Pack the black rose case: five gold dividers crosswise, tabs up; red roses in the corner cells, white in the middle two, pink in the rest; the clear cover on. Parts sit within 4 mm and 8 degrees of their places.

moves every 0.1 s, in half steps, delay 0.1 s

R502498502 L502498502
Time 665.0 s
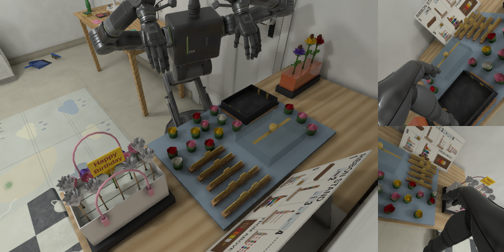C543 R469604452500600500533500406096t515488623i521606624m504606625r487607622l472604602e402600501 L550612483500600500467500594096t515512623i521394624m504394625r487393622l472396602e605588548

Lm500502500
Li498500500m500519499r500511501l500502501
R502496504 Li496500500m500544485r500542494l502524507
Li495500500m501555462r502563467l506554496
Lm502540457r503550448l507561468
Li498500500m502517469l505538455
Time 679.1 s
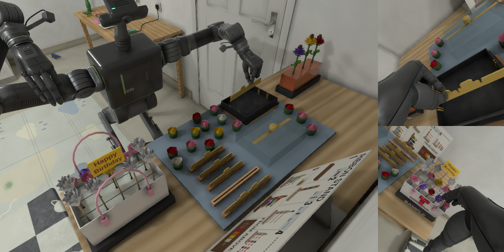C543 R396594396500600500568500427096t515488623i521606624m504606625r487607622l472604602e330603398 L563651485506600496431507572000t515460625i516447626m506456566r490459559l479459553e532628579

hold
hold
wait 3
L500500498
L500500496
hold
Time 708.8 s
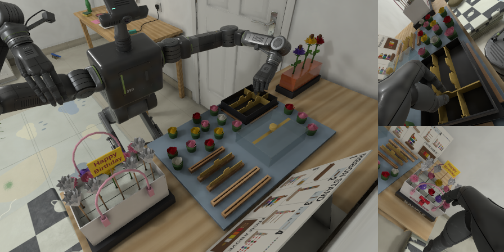C543 R396593396500600500568500427096t515488623i521606624m504606625r487607622l472604602e330603398 L572665483495600497569506572000t515465625i516445626m507456567r490459559l478460554e545626558

Lt500503499m500500502r500500504
Lm500500502l500500502
Lm500500502r500500502
Lr500500502l500500502
Lm499500502
Lm499500502r500500502
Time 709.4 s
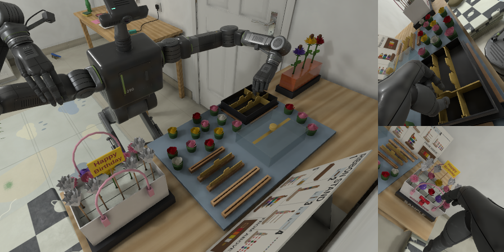C543 R396593396500600500568500427096t515488623i521606624m504606625r487607622l472604602e330603398 L572665483495600497569506572007t515469624i515437625m506456573r490459565l478460558e545626558

Lr500501501l500501501
Lm500500501
Ll501501501
L500496500
L500482500
L498466500
L496456498
L493456491500496500500
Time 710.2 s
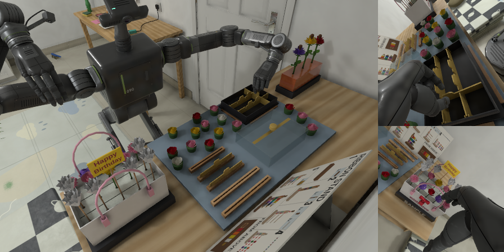C543 R396593396500600500568500427096t515488623i521606624m504606625r487607622l472604602e330603398 L572661483495600496569506572007t515469624i515437625m506456574r490460566l479461559e546626558

L481466468500486500500
L468478445500476500500
L456488424500466500500e502492496
L449494412500460500500e502490494
L444496405498458500500
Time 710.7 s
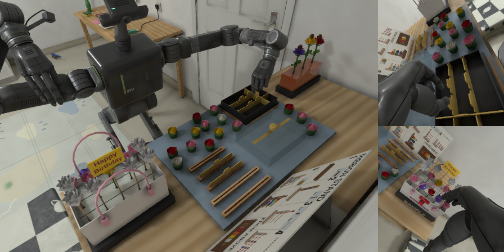C543 R396593396500600500568500427096t515488623i521606624m504606625r487607622l472604602e330603398 L564655469496600496552505585007t515469624i515437625m506456574r490460566l479461559e546624556

L444498403498458500500
L445498405498458500500
L445498405498456500500
L446498403498456500500
L444498403498456500500
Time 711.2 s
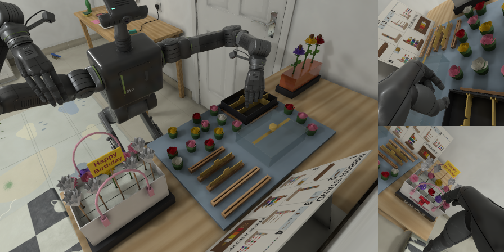C543 R396593396500600500568500427096t515488623i521606624m504606625r487607622l472604602e330603398 L552655448498600495522506597007t515469624i515437625m506456574r490460566l479461559e548623550

L444498405498458500500e514476425
L444498405498456500500
L445496405498456498500
L445500405500456500500
L445498405500456500500
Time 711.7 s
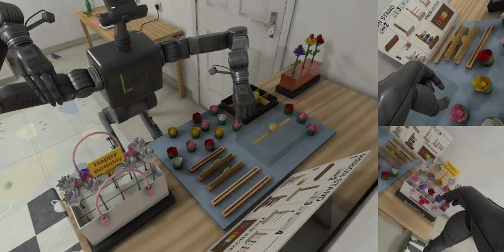C543 R396594396500600500568500427096t515488623i521606624m504606625r487607622l472604602e329603399 L539655424501600494486506599007t515469624i515437625m506456574r490460566l479461559e552618530

L447498407498456500500e486476378
L447498407498456500500e476472378
L445498407498456500500
L445496407498458500500
L447498411498458498500
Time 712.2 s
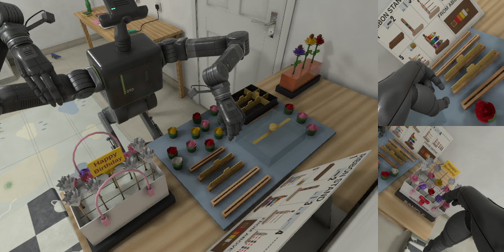C543 R396594395500600500568500427096t515488623i521606624m504606625r487607622l472604602e330603398 L525655401503600494452506587007t515469624i515437625m506456574r490460566l479461559e547612500

L454504422500464498500
L463508437500470500500e445496411
L477514460498480500500e462498445
L488516479498488500500
L496512494
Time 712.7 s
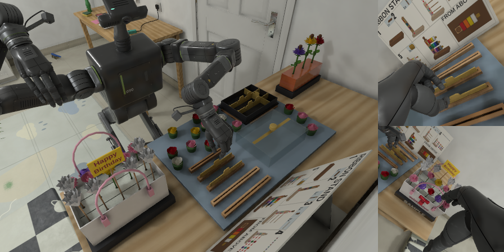C543 R396594395500600500568500427096t515488623i521606624m504606625r487607622l472604602e330603398 L516658384505600495431507572007t515469624i515437625m506456574r490460566l479461559e534611475

hold
L500498502
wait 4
L502498504
L502496506
hold
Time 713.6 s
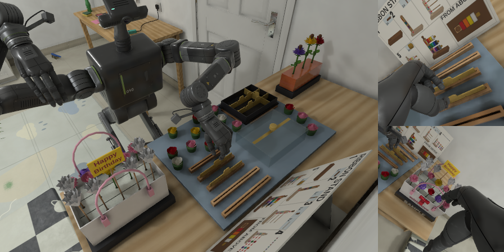C543 R396594395500600500568500427096t515488623i521606624m504606625r487607622l472604602e330603398 L516658384505600495431507572007t515469624i515437625m506456574r490460566l479461559e534611475

hold
L502498502
hold
L500508502
L496522502
L496534502t500496500i500504500
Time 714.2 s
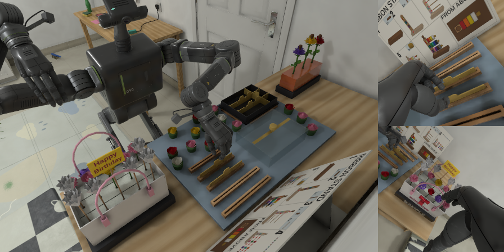C543 R396594395500600500568500427096t515488623i521606624m504606625r487607622l472604602e330603398 L516660384505600495431507572007t515469624i515437625m506456574r490460566l479461559e534612475

L498532502
L500524502t500496500i500505500
L500510502t500496500i500505500
Li500505500
Lt500497500i500505500
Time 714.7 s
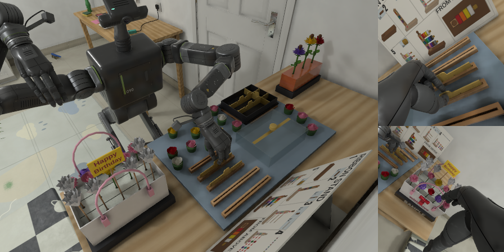C543 R396594395500600500568500427096t515488623i521606624m504606625r487607622l472604602e330603398 L515665384505600495431507572000t515463624i516444626m506456574r490460566l479461559e534615474

Lt500496500i501505499
hold
Lt500499499
Lt501495498i501506498m500500498r500499498l500500499
Lm500500497r500500497l500500497
Lm500500497
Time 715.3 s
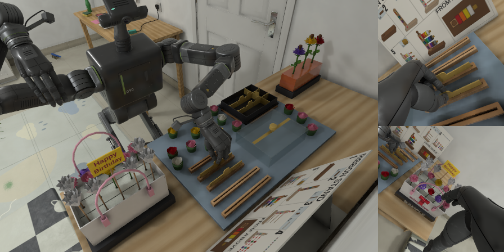C543 R396594395500600500568500427096t515488623i521606624m504606625r487607622l472604602e330603398 L515665384505600495431507572000t515461624i517448625m506456573r490460565l479461559e534615474

Lm500500497r500500497l501500497
L500494502m500500497r500500497
L500480502m500500497l500499498
L502462504
L503436508498502500500m500500498r499499498l500499499e499466508
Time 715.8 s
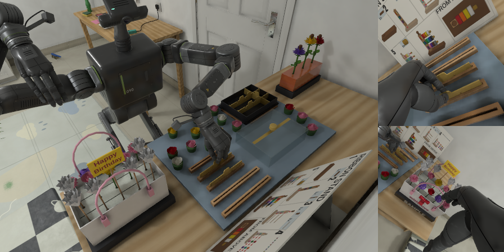C543 R396594395500600500568500427096t515488623i521606624m504606625r487607622l472604602e330603398 L515664384505600495431507572000t515461624i517448625m506456569r491460561l479461555e534614474

L507420515500506500500e504456520
L517424536500516500500
L527444558500526500500
L540468577500536502500
L543482586500542502500
